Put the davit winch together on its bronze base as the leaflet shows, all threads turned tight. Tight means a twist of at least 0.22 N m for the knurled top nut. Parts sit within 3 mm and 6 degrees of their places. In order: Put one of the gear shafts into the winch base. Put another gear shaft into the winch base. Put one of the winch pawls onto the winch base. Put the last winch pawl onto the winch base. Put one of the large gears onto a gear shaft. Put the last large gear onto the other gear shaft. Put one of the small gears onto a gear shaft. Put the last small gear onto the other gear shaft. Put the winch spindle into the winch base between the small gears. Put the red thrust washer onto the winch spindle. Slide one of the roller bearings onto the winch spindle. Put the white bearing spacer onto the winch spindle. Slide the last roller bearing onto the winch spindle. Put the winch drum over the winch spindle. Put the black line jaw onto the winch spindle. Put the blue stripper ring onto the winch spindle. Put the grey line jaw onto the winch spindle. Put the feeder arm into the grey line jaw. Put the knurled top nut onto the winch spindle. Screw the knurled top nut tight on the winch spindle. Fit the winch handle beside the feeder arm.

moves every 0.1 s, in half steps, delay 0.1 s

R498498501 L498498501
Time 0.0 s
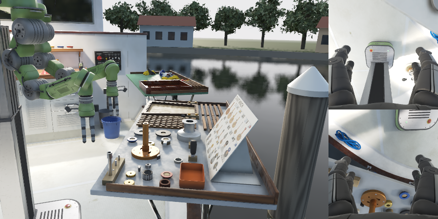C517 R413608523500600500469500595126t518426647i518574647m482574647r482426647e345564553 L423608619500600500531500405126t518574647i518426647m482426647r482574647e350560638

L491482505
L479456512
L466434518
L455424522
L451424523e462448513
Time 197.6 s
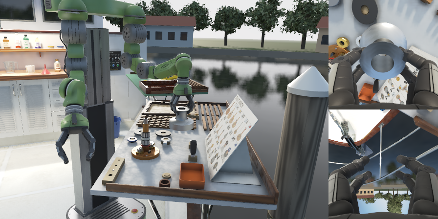C517 R428597442520579442595500532054t518465646i518535647m482535647r482465647e395568550 L520590566501600500595499531046t519532645i518471645m482471645r482527645e472545624

L423428436500498502500
L423428436
L424428438
L424430438
L423436436
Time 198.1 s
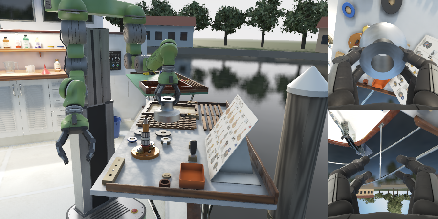C517 R428597442520579442595500532054t518465646i518535647m482535647r482465647e395568550 L500572549500600500595499532046t519532645i518471645m482471645r482527645e469534614

L419446433
L419464433e479468449
L424484440e478474455
L448506461498498500500e483490472
L475518483t499479495i500535487m500536485e492502488
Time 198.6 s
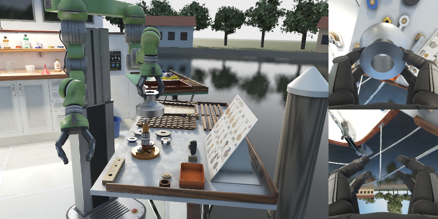C517 R428597442520579442595500532054t518465646i518535647m482535647r482465647e395568550 L482564532500600501595499532046t519532645i518471645m482471645r482527645e465526603

L494514499e499506496
Le502502498
L501496504
hold
hold
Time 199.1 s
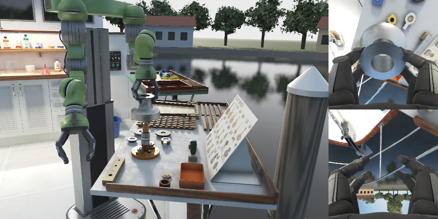C517 R428597442520579442595500532054t518465646i518535647m482535647r482465647e395568550 L479567530501600500594500533046t518533645i518471645m482471645r482527645e463527602

L502498502497500504500
L505506505495500503500
L505526507497500504500
L503544507
L499552504
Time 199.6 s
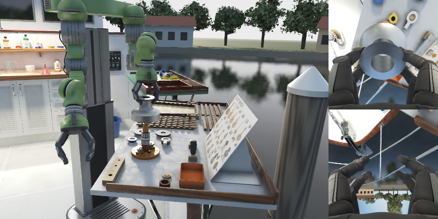C517 R428597442520579442595500532054t518465646i518535647m482535647r482465647e395568550 L480572529498600498594502533046t518533645i518471645m482471645r482527645e464532603

L499552504
L497552504
L499552504
L499552504
L499550504
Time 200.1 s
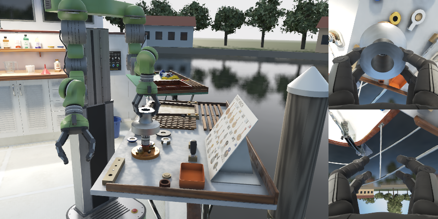C517 R428597442520579442595500532054t518465646i518535647m482535647r482465647e395568550 L479585529498600499594502533046t518533645i518471645m482471645r482527645e464540604

L499534504498500500500
L499520504
L499520504e500506502
L499532504e499508504
L499540504
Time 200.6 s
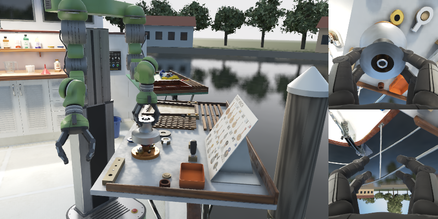C517 R428597442520579442595500532054t518465646i518535647m482535647r482465647e395568550 L480596529498600498594502533046t518533645i518471645m482471645r482527645e463546605

L501540504
L501538504
L499536504
L499526504
L499510504
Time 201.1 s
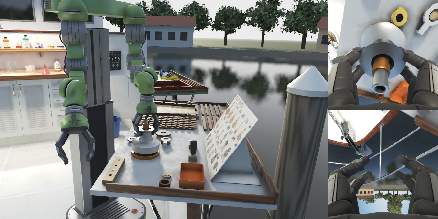C517 R428597442520579442595500532054t518465646i518535647m482535647r482465647e395568550 L480607530498600498594502533046t518533645i518471645m482471645r482527645e463550606

L500498502
L499498504
hold
hold
L499502504t500484497i500527492m500528490r500477493
Lt500495499i500510498m500510498r500492498
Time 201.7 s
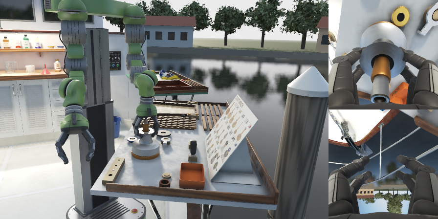C517 R428597442520579442595500532054t518465646i518535647m482535647r482465647e395568550 L480609529499600498594502533046t518533645i518471645m482471645r482527645e463551606

Lt500501500i500500501m500500501r500500501
Lt500501500i500499500m500499500r500501500
Lt500501500i500499500m500499500r500501500
Lt500501500i500499500m500499500r500501500
Lt500505500i500494500m500493500r500507500
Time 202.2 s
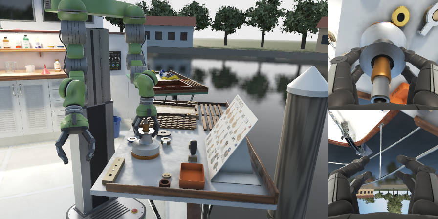C517 R428597442520579442595500532054t518465646i518535647m482535647r482465647e395568550 L479610530498600498594502533053t518536645i518467645m482468646r482530645e463551606

Lt500513501i500486501m500485500r500517501
Lt500518501i500481501m500480500r500522501
Lt500512502i500486501m500486501r500516501
Lt500503501i500493500m500493500r500508500
Lr500502500
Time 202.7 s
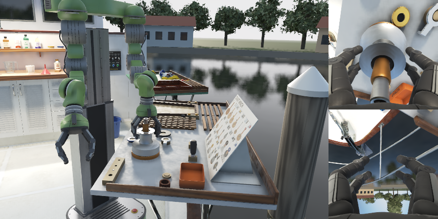C517 R428597442520579442595500532054t518465646i518535647m482535647r482465647e395568550 L479610530498600498594502533087t518553647i518450647m482449647r482550647e463551606

L502494502
L502472502
L498450508t500502500i500498500m500498500r500502500
L493448533t500505500i500495500m500496500r500505500
L490462563m500496500
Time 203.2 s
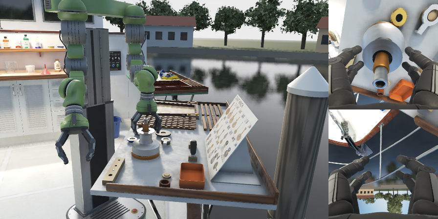C517 R428597442520579442595500532054t518465646i518535647m482535647r482465647e395568550 L479603530498600498594502533088t518552647i518448647m482448646r482552647e463550607

L496488593502502498500i500497500r500503500
L509510608
L528530609
L543540604
L550544599504500499500
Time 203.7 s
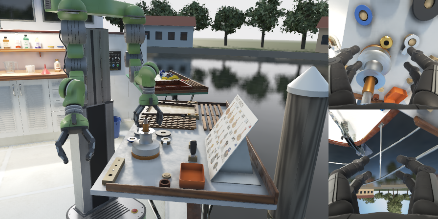C517 R428596442520579442595500533054t518465646i518535647m482535647r482465647e395568550 L483605557499600498595502532095t518556647i518445647m482445646r482555647e460555630

L552546598
L552546598502502498500e485508566
L550544597502502498500
L547542593
L541540583
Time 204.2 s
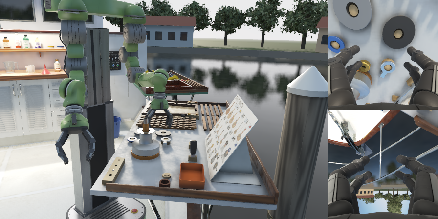C517 R428597442520579442595500532054t518465646i518535647m482535647r482465647e395568550 L495615579499600499595501531095t518556647i518445647m482445646r482555647e456557644

L528536556
L515532529
L504520509
hold
hold
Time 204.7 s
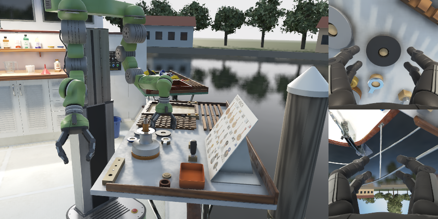C517 R428597442520579442595500532054t518465646i518535647m482535647r482465647e395568550 L500623589500600500595500531095t518556647i518445647m482445646r482555647e453560650

hold
L499516504t500498500i500502500m500501500r500498500
L501532504
L502536502
L500528502
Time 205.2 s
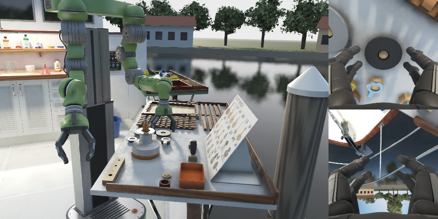C517 R428597442520579442595500532054t518465646i518535647m482535647r482465647e395568550 L500627589500600500595500531092t518554647i518446647m482445646r482554647e453561650

hold
L498504502
hold
Lt500498500i500502500m500504500r500497500
Lt500493500i500508500m500509500r500492500
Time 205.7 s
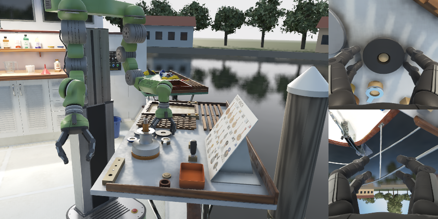C517 R428597442520579442595500532054t518465646i518535647m482535647r482465647e395568550 L500630589500600500595500531092t518554647i518446647m482446646r482554647e453562650

Lt500489500i500512500m500513500r500488500
Li500512500m500511500r500489500
Lt500501500i500505500m500501500r500499500
Lt500498500i500511500m500512500r500489500
Lt500489499i500523497m500524497r500476497
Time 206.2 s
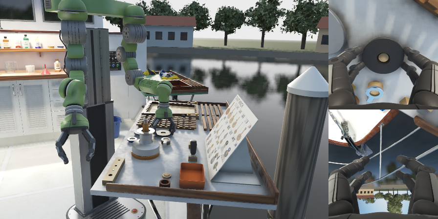C517 R428597442520579442595500532054t518465646i518535647m482535647r482465647e395568550 L500630589500600500595500531077t518548647i518455647m482454646r482547647e453562650

Lt500479498i500532494m500534494r500465494
L500494502m500531495
L500464500i500529495m500530495
L496434491
L485420464
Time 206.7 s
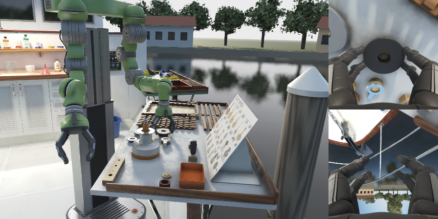C517 R428597442520579442595500532054t518465646i518535647m482535647r482465647e395568550 L500623588500600500595500531074t519546647i518457647m482456646r482547647e453560650

L474420436
L469422417
L468426412
L468426414
L467426416500498500500
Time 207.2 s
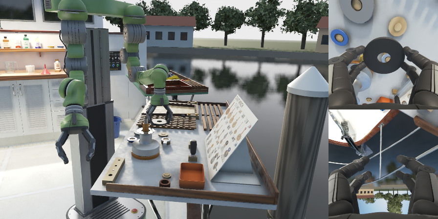C517 R428597442520579442595500532054t518465646i518535647m482535647r482465647e395568550 L493604568500600500595500531074t519546647i518457647m482456646r482547647e460554636

L467426416
L466426416e513450421
L466430412
L465440410
L465460408498498502500
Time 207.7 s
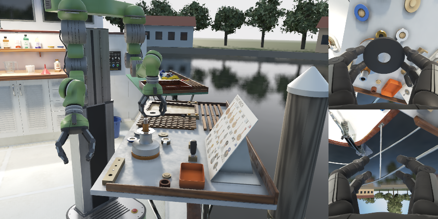C517 R428597442520579442595500532054t518465646i518535647m482535647r482465647e395568550 L485587547501600501595499532074t519546647i518457647m482456646r482547647e463544620

L466482412
L476504436
L488514467
L496514491
hold
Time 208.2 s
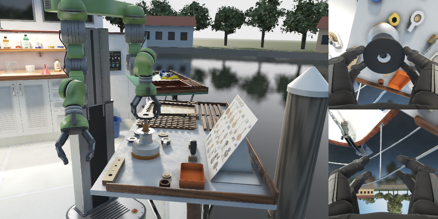C517 R428597441520579442595500532054t518465646i518535647m482535647r482465647e395568550 L479586529500600501594500533074t519546647i518457647m482456646r482547647e463540603

hold
hold
hold
hold
L500504502
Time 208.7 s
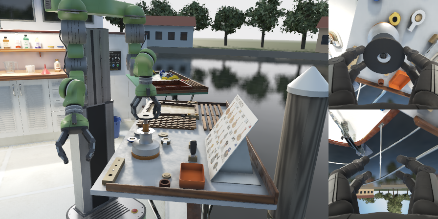C517 R428597442520579442595500532054t518465646i518535647m482535647r482465647e395568550 L479586529500600500594500533074t519546647i518457647m482456646r482547647e463541603

L499510504
L499526504
L499540504
L499536504
L499522504
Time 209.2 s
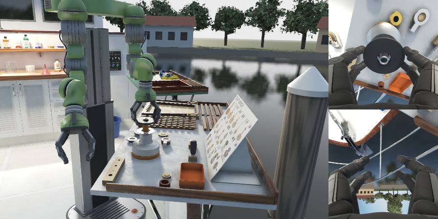C517 R428597442520579442595500532054t518465646i518535647m482535647r482465647e395568550 L479593529500600500594500533074t519546647i518457647m482456646r482547647e463544604

L500520502
L499528504
L501534504
L499532504
L500524502
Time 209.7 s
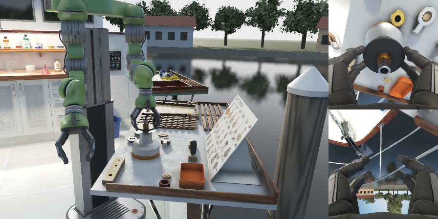C517 R428597442520579442595500532054t518465646i518535647m482535647r482465647e395568550 L479600529500600500594500533074t519546647i518457647m482456646r482546647e463548604

L500514502
hold
L501500504
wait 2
Lt499486499i501522497m501523497r501474497
Lt500495500i500508500m500508500r500491500
Lt500501500i500499500m500499500r500501500
